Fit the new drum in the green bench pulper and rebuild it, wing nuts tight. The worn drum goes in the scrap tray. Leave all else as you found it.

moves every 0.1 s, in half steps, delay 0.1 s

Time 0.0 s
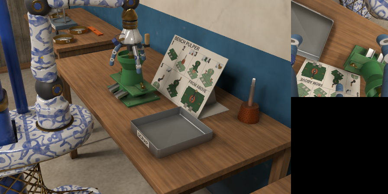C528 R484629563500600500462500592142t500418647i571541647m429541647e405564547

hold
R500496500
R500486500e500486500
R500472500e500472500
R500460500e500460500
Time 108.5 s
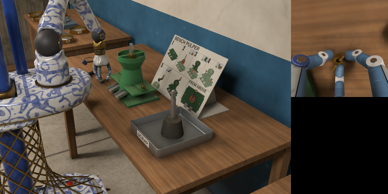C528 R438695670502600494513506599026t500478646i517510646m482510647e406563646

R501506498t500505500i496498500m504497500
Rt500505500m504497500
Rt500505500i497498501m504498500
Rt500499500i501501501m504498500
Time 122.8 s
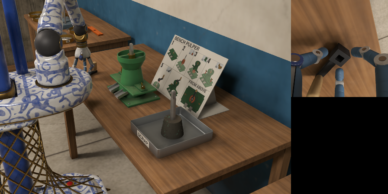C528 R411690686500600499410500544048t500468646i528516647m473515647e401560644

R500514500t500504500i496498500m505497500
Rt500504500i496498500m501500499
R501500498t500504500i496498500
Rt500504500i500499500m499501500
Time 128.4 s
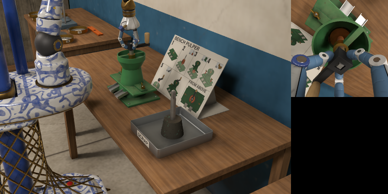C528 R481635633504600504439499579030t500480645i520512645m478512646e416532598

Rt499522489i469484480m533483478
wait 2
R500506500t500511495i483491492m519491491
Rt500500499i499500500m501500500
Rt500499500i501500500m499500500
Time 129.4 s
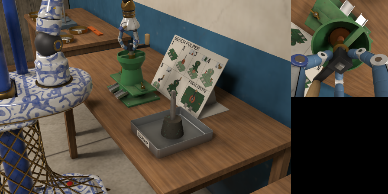C528 R481634633504600504439499579036t500477645i523513646m475513646e417532598

R488422492t500484502i513507501m487509500
R466422477t500481502i515508501m485510500
R443428463t500487501m491506500
R432432452t500493500
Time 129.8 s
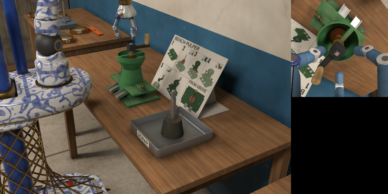C528 R476618630504600505439499579067t500459647i535520647m462522647e410529589

R434438453
R449452465
R465468479
R483486489
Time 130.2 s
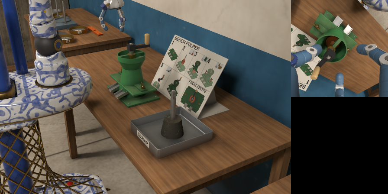C528 R464606621505600505439499579074t500455647i539522647m461523647e400527570

hold
hold
hold
hold
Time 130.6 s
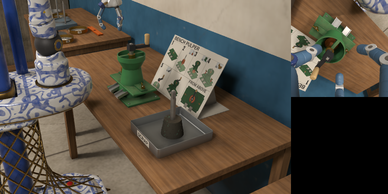C528 R463606621504600505439499579074t500455647i539522647m461523647e398528568

hold
hold
hold
hold
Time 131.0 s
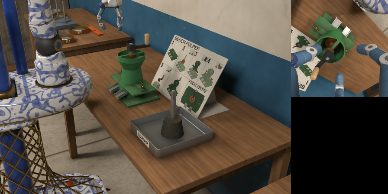C528 R463606621504600504439499579074t500455647i539522647m461523647e398528568

hold
hold
hold
hold
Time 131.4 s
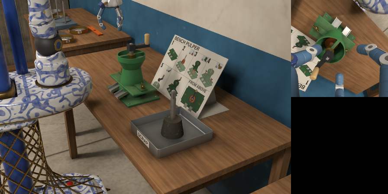C528 R463606621504600504439499579074t500455647i539522647m461523647e398528568

done
